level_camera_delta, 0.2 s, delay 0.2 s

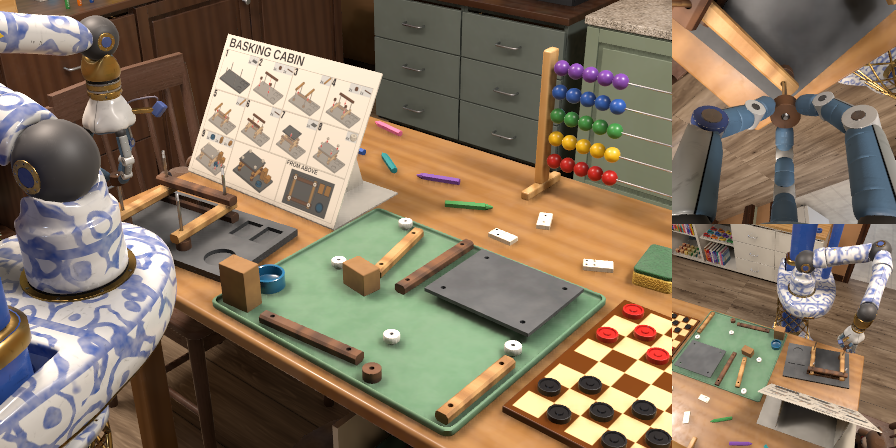R -429 711 1515, -1 100 -2, -34 -2 -94, 22, tips 0 -17 147, 18 10 146, -17 10 146. Base. Camera 840, -2 48 88, 100 4 0

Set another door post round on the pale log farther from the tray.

R501528500500500500486t500505498i493496497m508496496 B500500500
